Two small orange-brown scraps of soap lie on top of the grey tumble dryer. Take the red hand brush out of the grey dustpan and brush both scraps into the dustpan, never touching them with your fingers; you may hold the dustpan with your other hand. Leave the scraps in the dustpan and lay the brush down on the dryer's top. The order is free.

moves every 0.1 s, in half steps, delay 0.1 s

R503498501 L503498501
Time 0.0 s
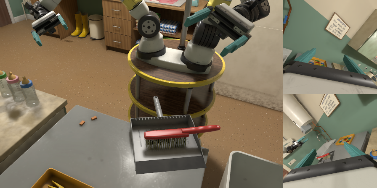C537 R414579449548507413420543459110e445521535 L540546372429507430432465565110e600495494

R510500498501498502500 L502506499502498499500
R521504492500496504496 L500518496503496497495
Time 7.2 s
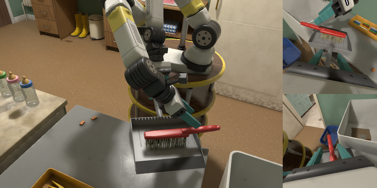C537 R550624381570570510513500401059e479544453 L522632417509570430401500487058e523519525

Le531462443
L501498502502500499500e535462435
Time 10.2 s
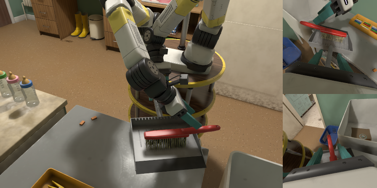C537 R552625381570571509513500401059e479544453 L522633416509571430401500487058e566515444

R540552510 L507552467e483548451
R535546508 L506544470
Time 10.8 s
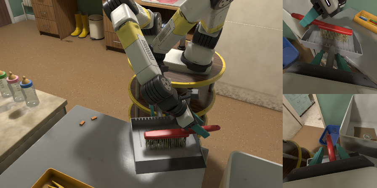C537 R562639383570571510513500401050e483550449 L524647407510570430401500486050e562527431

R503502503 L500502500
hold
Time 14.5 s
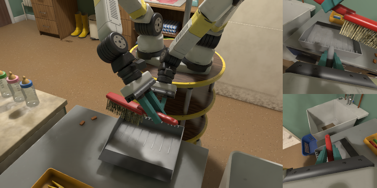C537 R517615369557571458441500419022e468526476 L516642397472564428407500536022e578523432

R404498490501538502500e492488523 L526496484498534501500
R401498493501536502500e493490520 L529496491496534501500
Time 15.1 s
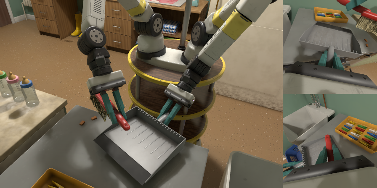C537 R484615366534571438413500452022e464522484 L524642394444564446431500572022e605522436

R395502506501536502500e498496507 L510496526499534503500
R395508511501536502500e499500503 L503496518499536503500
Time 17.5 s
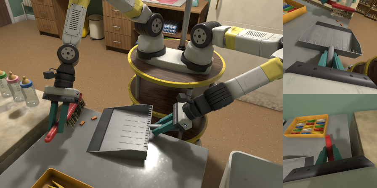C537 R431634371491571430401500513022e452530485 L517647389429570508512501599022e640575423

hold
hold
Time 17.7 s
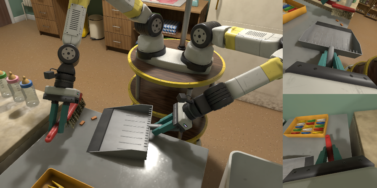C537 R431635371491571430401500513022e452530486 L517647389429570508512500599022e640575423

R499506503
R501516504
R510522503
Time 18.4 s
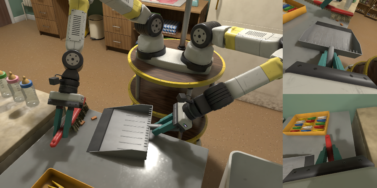C537 R435640370491571430401500513022e450534484 L517647389429570509512500599022e640575423

R571498494
R570494492
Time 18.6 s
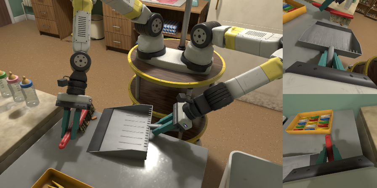C537 R443641369491571430401500513022e452533483 L517647389429570508512500599022e640575423

R569492495
R571492494
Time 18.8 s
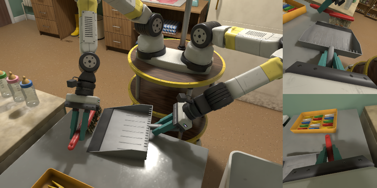C537 R450640368491571430401500513022e455531481 L517647389429570508512500599022e640575423

R571490494
R571494494 L499498503500500500500
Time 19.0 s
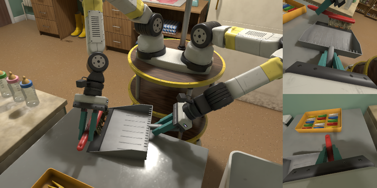C537 R458639367491571430401500513022e459530479 L517647389429570508512500599022e640574423

R569496495
R565498496
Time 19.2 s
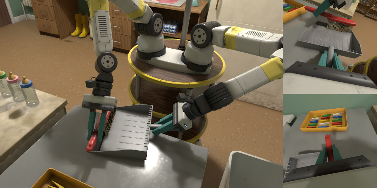C537 R466638366491571430401500513022e463529476 L517647389429570508512500599022e640574423

R557496497
R534486500
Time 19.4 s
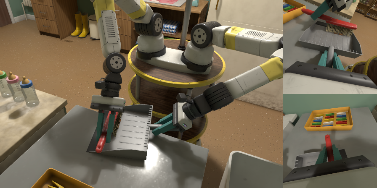C537 R473638365491571430401500513022e466528474 L517647389429570508512500599022e640574423

R510476503
R495474504
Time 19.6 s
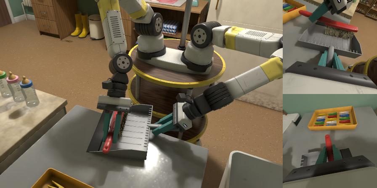C537 R478637364490571430401500513022e469527473 L517647389429570508512500599022e640574423

R491478505
R493488505
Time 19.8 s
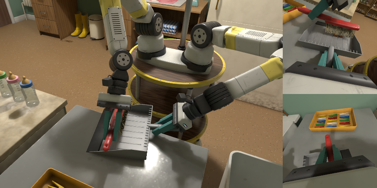C537 R477634364491571430401500513022e470525475 L517647389429570508512500599022e640574423

hold
hold
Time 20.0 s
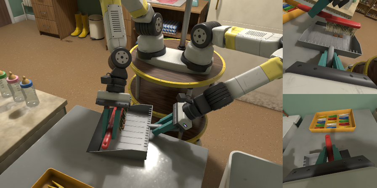C537 R477633365491571430401500513022e471524475 L517647389429570508512500599022e640574423

hold
R500498504
hold
R490498502502496499500
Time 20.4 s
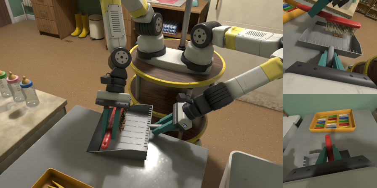C537 R477633364491571430401500513022e471524475 L517647389429570509512500599022e640574423

R475496497502492499500
R451494491500488500500
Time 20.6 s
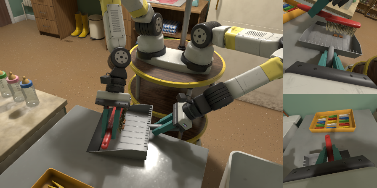C537 R476633364492571430401500512022e471524475 L517647389429570508512500599022e640574423

R434496485500482500500
R422506481501478497500
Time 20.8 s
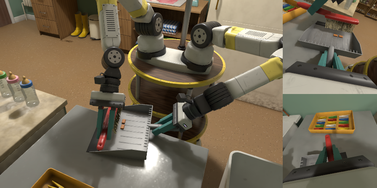C537 R471632363494571430400499507022e468525476 L517647389429570509512500599022e640574423

R419518480501478497500
R431526484500480500500 L501496502
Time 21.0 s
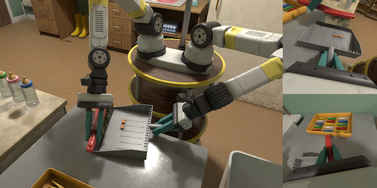C537 R463633360501571430400500499022e464528476 L517647389429570509512500599022e640574423

R449530490500484500500 L501494504501496502500
R471524496500492500500 L507488508500490504500
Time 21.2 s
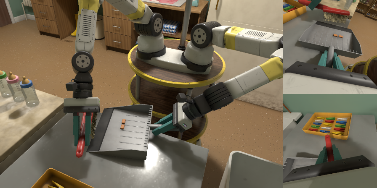C537 R455636358507571430400500491022e459533475 L517647389429570509512500599022e640574423

R486514501 L511482513500486506500
R496506501 L519480516499480509500
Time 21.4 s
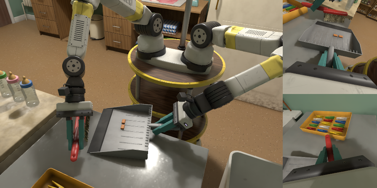C537 R451639357510571430401501487022e455537474 L518646389429570506508500600022e641572424

R499502503 L523482521501472513500
L525486525501468513500
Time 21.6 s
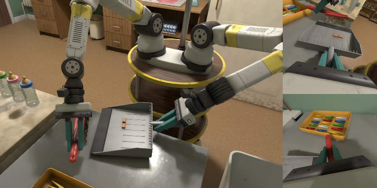C537 R450640357510571430401500487022e455538474 L520644391427568500500501600022e644567428

L523490527501468508500
L517492528501468504500
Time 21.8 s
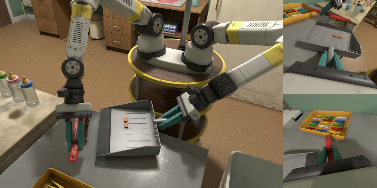C537 R450640357509571430401500487022e455538474 L523643393424564490487500599022e646559433

L515496527501468502500
L512496519501466502500e397394510
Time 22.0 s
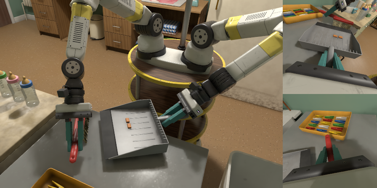C537 R450640357509571430401500487022e455538474 L525642396425563480474500597022e639545436

L508496510499464503500e401422504
L503496497498464501500e413452497
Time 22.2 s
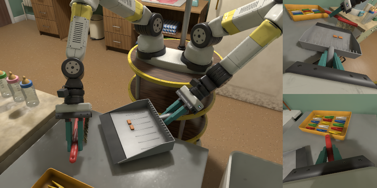C537 R450640357509571430401500487022e455538474 L526642398428563470461499592022e628531438

L498498488500466500500e425472490
L490498480500466500500e428484485
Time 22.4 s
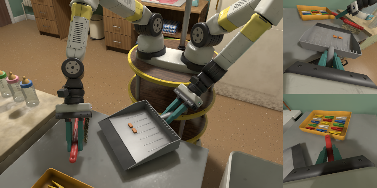C537 R450640357509571430401500487022e455538474 L527642398433563459448500585022e617525438

L484498476500464500500e428492481
L478498481498464501500e425500478
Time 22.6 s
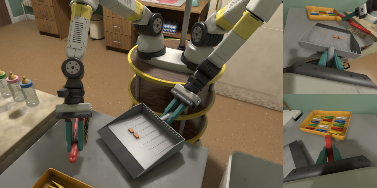C537 R450640357509571430401500487022e455538474 L527642395440563451436500577022e609522438

L473496487499466503500e425504478
L471498496499466503500e424506480
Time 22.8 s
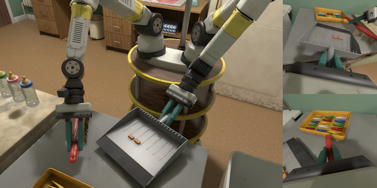C537 R450640357509571430401500487022e455538474 L525642393448563442425500567022e600521436

L472498506498466501500e422510481
L477498518500466500500e423512485
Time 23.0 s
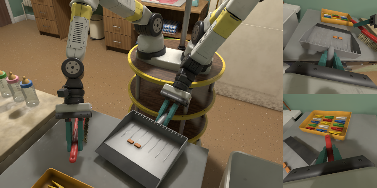C537 R450640357509571430401500487022e455538474 L522642392457563435417500555022e592521434

L482498524501466502500
L492500529501466502500
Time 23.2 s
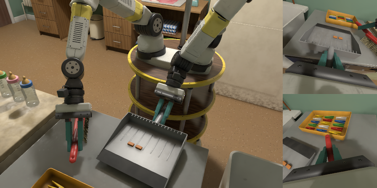C537 R450640357509571430401500487022e455538474 L520642393467563430410500543022e583521434

L501502530504466500500
L508504527506468500500
